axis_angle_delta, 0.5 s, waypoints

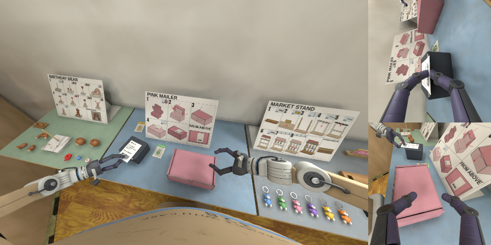R 331 -132 153, 40 72 -56, 89 -45 6, 51, tips 0 -35 146, 0 33 146. L 352 336 77, 56 -79 -26, -27 13 -95, 0, tips 0 5 146, 0 -8 147. Base. Camera 91 3 693, 64 2 -77, 3 -100 0

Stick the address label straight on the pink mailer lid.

right position: 0.0 0.1 0.1; gripper: 5.3; thumb: 0.0 0.0 0.0; index: 0.0 0.0 0.0
left position: -2.0 0.9 4.5; rotation: 0.48 0.88 0.04 0.1; thumb: 0.0 -1.0 -0.5; index: 0.0 1.6 -0.8
base: 0.1 0.0 0.0
